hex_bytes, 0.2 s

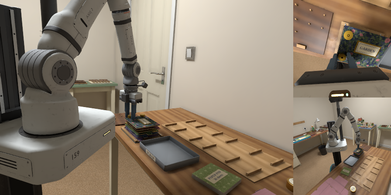R -67 288 876, 0 100 1, 74 0 -67, 31. Base. Camera 363, 1 22 98, 100 -4 0

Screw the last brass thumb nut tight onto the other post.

8047FF7F77FF80080FDBA800800800
